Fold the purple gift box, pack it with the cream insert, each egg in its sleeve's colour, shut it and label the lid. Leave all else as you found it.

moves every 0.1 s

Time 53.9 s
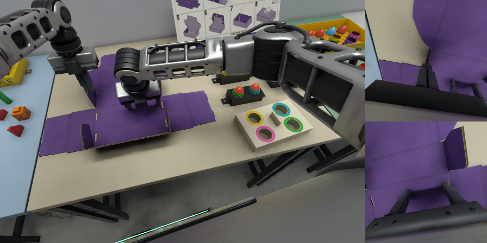C557 R470621340494596526597500523080e544556320 L428612347504598481597501523002e425544287 E483557

R500504498 L499501500503500501500
R500495497 L499500498507500502500e463494487
R500485496 L499499497510500502500
R499476498 L501499496511500502500
R501471499499501500500 L502499494514500503500
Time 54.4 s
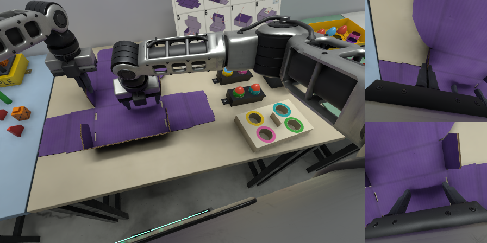C557 R470616338494596526597500524080e545553320 L428611345501600492597501523002e411542281 E483557

R503465500497501499486 L502498492519500504500
R507468504493500498500 L502499490521500504500
R512476509489500497485 L503499490521500504500
R517484513486500497500 L504500490521500505500
R519488514485500497488 L504501489521501505500e479498478
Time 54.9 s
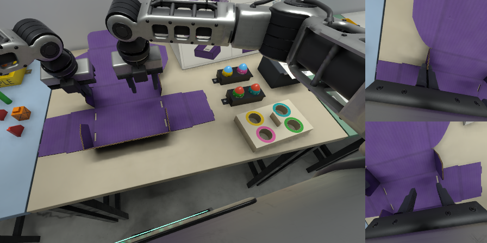C557 R475601341498599511597500523051e547547322 L429609341492596527597501524002e394540268 E483557

R519495514485500497500 L504502488521501504500
R517503512486500497497 L504503488521501504500
R512519508489500497500e494504499 L504504488521500504500
R507533504492500497500 L504505489520501504500
R504528502495500498500 L504505492513501502500
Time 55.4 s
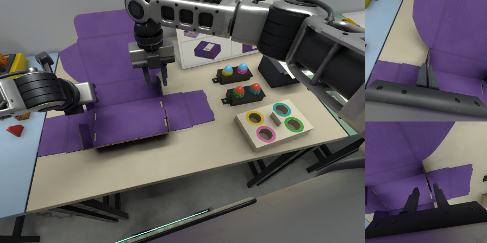C557 R483606347503599488597500523036e546548322 L430608335484577562597501524002e386543257 E483557

R501513500
hold
hold
hold
hold
R501500503501500500486
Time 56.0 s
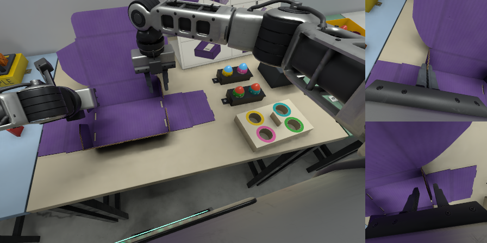C557 R483610347503599487597500523036e545549321 L430608335483574565597501524002e386544256 E483557

R501500504501500500464
hold
R499501502
hold
hold
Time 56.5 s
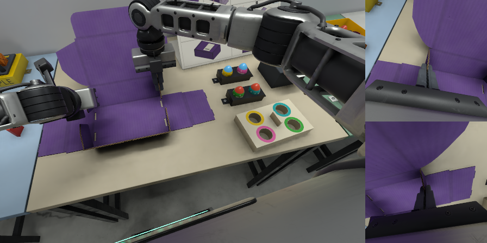C557 R483609348504599487597499523002e545549322 L430608335483574565597501524002e386544256 E483557

hold
L502504499500501499538
hold
hold
R500501500 L501500500500500500500
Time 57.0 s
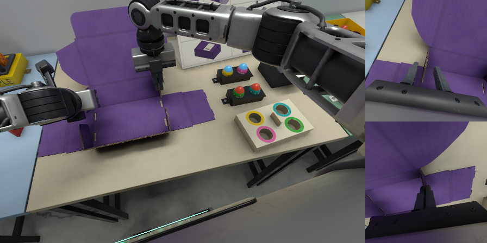C557 R483609348504599487597499523002e545549321 L430609335484574565597500523040e386545256 E483557

R500501499502500501500
R501503497509500503500
R502505493517500504500 L501499496499500500503
R503507491522500505500 L504498480494500498500
R503508491522500505500 L507500464490500497500e493493490
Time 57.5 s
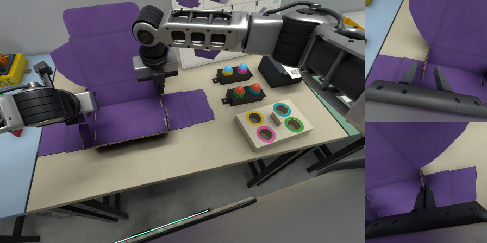C557 R484611345497599513597500523002e554550322 L432608329485578561597500524043e385544255 E483557

R502508491521500505500 L506512464491500498500e495497492
R502509491521500505500 L505525475493500499500e500508496
R502509492521499505500 L502529489e503514499
R502509493519499504500 L500524500499500500494e504512502
R501506496512500503500 L498515508e504506505
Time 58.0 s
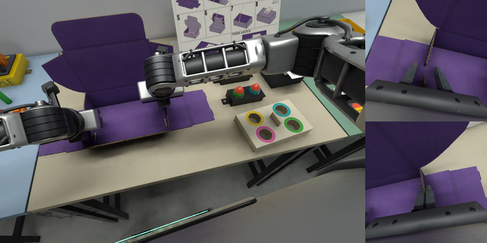C557 R485614341489587548597500523002e562554320 L433617322487583555597500523043e384547253 E483557

R500504498 L496514511499499500487
L496512513500499500500
L496510511
L498508506
L499507502502500501470
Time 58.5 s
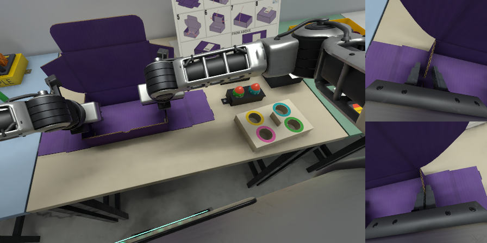C557 R485614341488586550597500523002e562555320 L432619327487584553597500524015e386547256 E483557

hold
hold
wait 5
L499507498502500500534
hold
hold
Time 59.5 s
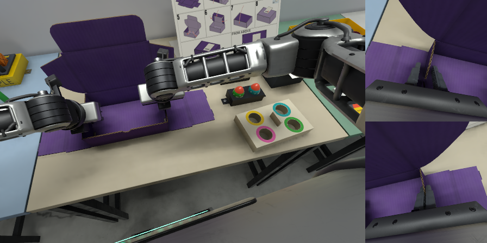C557 R485614341488586550597500523002e562555320 L432619327487584553597500524036e386547256 E483557

L499506498501500501500
L499506500
L498506505
L498506506
R500502501
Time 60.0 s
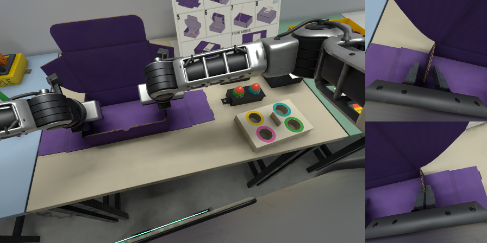C557 R485614341488586550597500523002e562554320 L431620329487584553597500524036e387547257 E483557

hold
hold
hold
L500503499501500500464
hold
hold
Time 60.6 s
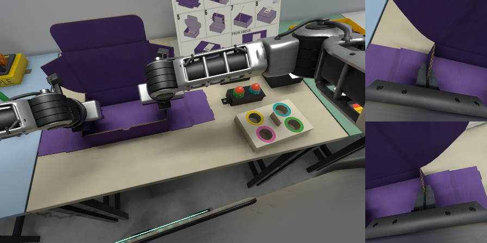C557 R485614341488586549597500523002e562554320 L431620329487583554597500524002e387547257 E483557

L499503500
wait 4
R500502501500500500522
hold
hold
hold
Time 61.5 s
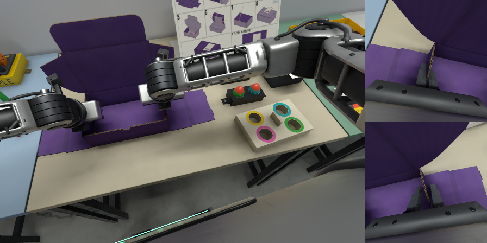C557 R485615341488586549597500523024e562555320 L431620329487583554597500524002e387547257 E483557

R501489496497500499500
R504470488493500498500e503482505
R511462487490499500493
R522469491488498503500
R533481499486497505486
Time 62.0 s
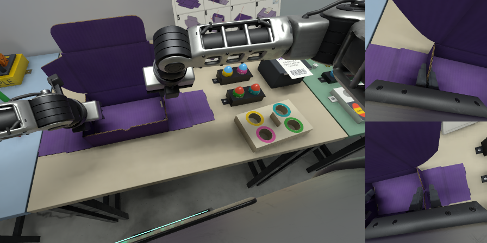C557 R492601337486593535597505525007e569548321 L431620329487583554597500524002e387547257 E483557

R539489504485496508500
R542495507486496510493
R544499508487496511500
R545503509489496510500 L499503500502500499500
R546508510491497510500 L499503500502500496500
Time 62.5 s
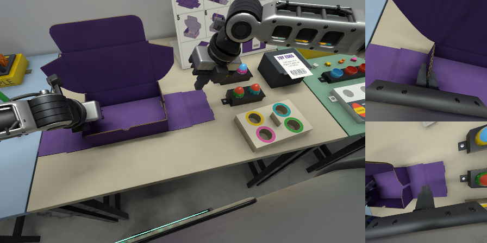C557 R515600340467594511592529528000e597544309 L431620329488583554597499524002e387547256 E483557

R542514510492498510500 L498503500503500494500
R535520509494498509500 L498503500503500493500
R519528507496497506500 L499503500503500494500
R500538503e494511503 L499503500502500496500
R488534499499498501500e488511509
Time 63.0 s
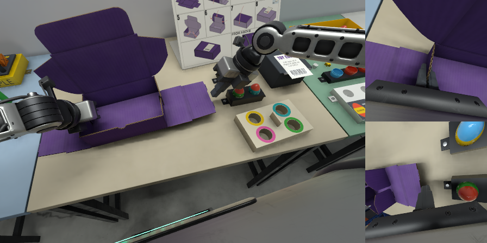C557 R525614343456590502586542528000e606546300 L431620329496583556596489524002e385547252 E483557

R488516497
R493502498500500500500 L499503500501500501500
R497498499500501499500 L500503500500500504500
R494492499 L500503500500500506500
R490482497500501500500 L500503500500500507500
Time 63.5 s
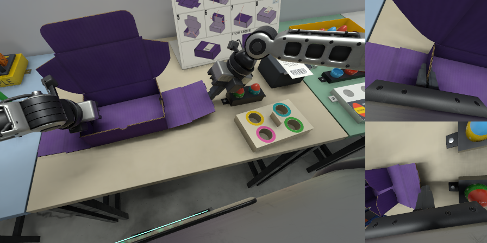C557 R522614343456590502587541528000e604547302 L431620329491583554597495524002e385547254 E483557

R484472496500501499500 L501503500500500506500
R480467495501501496500 L501503500500500504500
R477465496502501493515
R475467495503502489500 L500503500501500501500
R472472493503502486531
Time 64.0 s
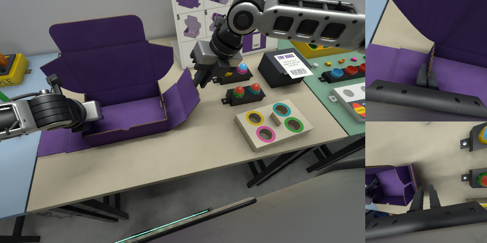C557 R511597340468595506592529526029e597543309 L431620329486583553597500524002e387548256 E483557

R468479492504502485500
R465487492503501489529
R464495494501500497500e462497517
R465504495499499505500e476502509
R467511495500499512500e490512501 Le500499501
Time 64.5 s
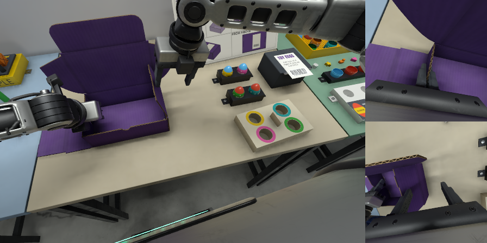C557 R493593337475596509594522527073e578541320 L431620329486583553597500525002e387548256 E483557

R470518495500498517500e500519496
R472523495500497519500e506524492
R477526496501496519500
R482525496502496518500
R489522498506499507500
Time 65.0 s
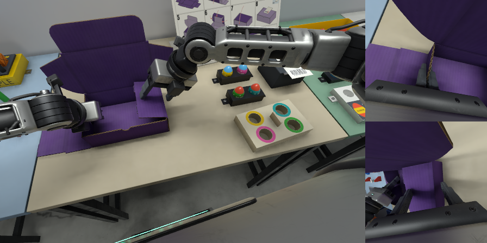C557 R481605334446584509581549532073e581553315 L431620329487583553597500524002e387547257 E483557

R495518502512504489500
R498513505515507478487
R500508508515509477500
R503507509515510479489
R504508509515511479500
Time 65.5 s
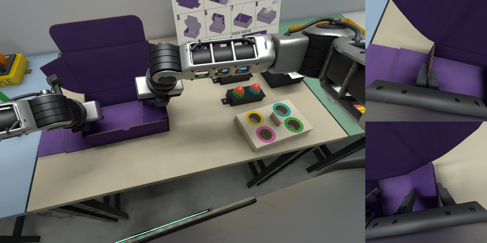C557 R481611337480591537596510528054e565554319 L431620329486583553597500525002e387547257 E483557

R506509509514511481491e461499504
R509509509512510484500e469498502
R509507507510506490460
R508503505507502496460
R504503502503498503490
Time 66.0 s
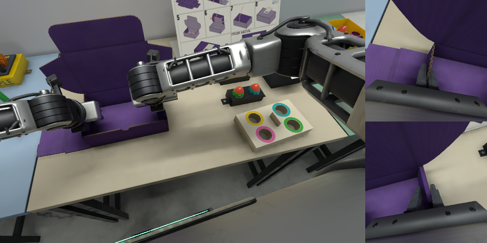C557 R484613340498584554598490518020e554554321 L430620329486583553597500525002e387547257 E483557

R502503502500496507490
R502502501497494510490
R503500501496493512491
R502499500498496506495
R502498500500501497495
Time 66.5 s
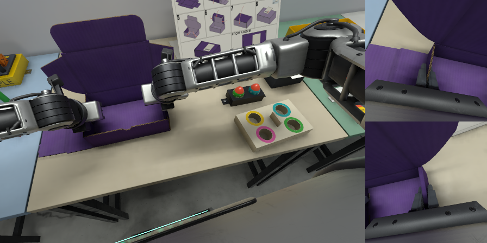C557 R485613340483584551597504526010e566554319 L432620329486583553597500525002e387547257 E483557

R500498500501503495495
hold
R500499500500501499500
hold
hold
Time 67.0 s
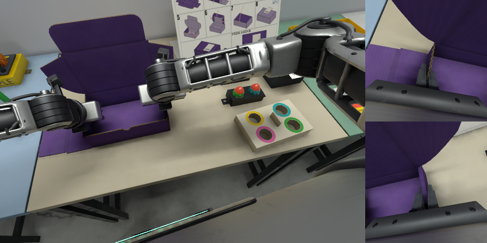C557 R485612340488585552597499524009e563554320 L432620329487583554597499524002e387547256 E483557

hold
hold
R499510498500501500508
R499519497
R500524497499500500508
R501528497498500500508e498509497
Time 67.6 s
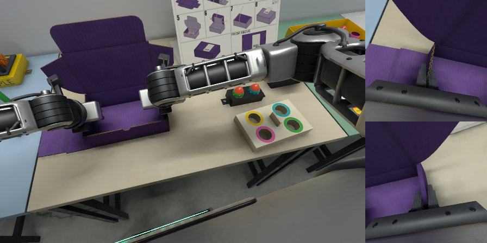C557 R485617340487584552597500524010e562556319 L431620329486583553597500524002e387547257 E483557

R501523498
R501517499499501499500
R502515499500502497500
R503515500502504495510
R504516500503505492504
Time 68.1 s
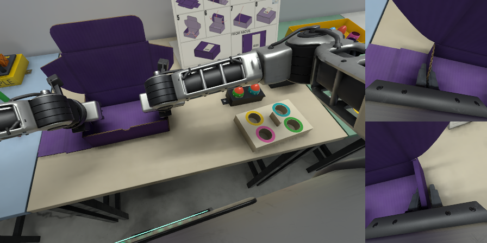C557 R486620340492585552598496522018e561557319 L431620329486583553597500524002e387547257 E483557

R503516500503505492500
R503517500503505494503
hold
R502516500
hold
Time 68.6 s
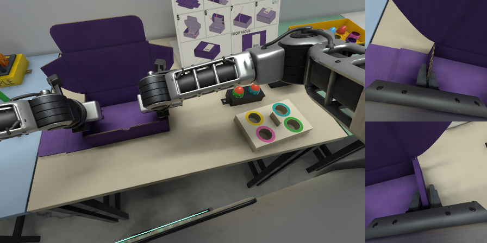C557 R486620340497586552598491519018e557558320 L431620329487583553597500524002e387547257 E483557

hold
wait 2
R498506500502498504506
R496498500501495509482
R498496500502496507500
hold
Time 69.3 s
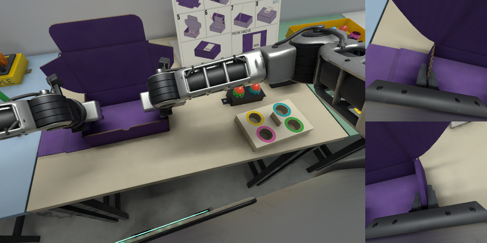C557 R485619339487585550597500524009e562557319 L431619329487583554597500524002e387547256 E483557

hold
hold
R499500501
L499504501500500501522
hold
R500502500 L500501499500500500500
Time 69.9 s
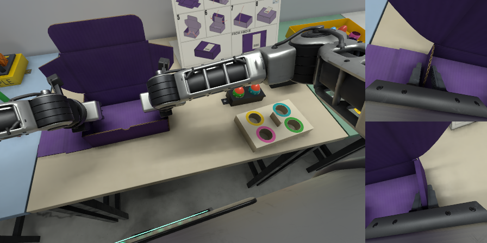C557 R485619339487585552597500525009e562557319 L431620329486583554597500524024e387547257 E483557

L501484493496500499500
R501502500500501500500 L502466487492500498500
L500456485490500497500
L496459484489500495489
R500501500 L483471485489501492500
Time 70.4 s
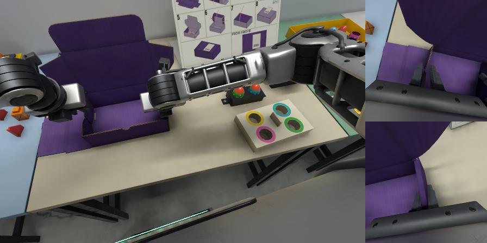C557 R485619339487585551597500524009e562557319 L430603322492591540597498524013e383538253 E483557

L470484486490503488488e482484466
L463492487492504486500
L461495487493504485495
L460499488494504485500
L458503488495503486500
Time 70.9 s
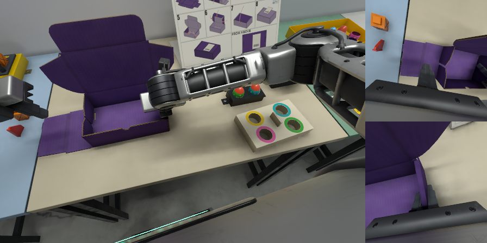C557 R485619339487585551597500524009e562557319 L410599315519594527595476519000e376534235 E483557

R500501500500500503500 L458507488497503487500
R501501501499500506500 L459511488498503488500
R501501501499500507500 L466518491498503490500
R501500501499500507500 L476523495499502492500
R500500501500500506500 L493533500499502496500
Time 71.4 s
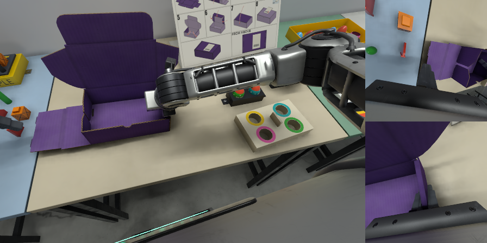C557 R486619339479585549597510524009e567558318 L393608310537590523590459517000e375537228 E483557

L507537504500502499500e504511515
R500501500500500502500 L513524505
R500501500500500501500 L510507503
R500501500502500498500 L506499500
R499501500503500495500e489496504 L503496500500499500500
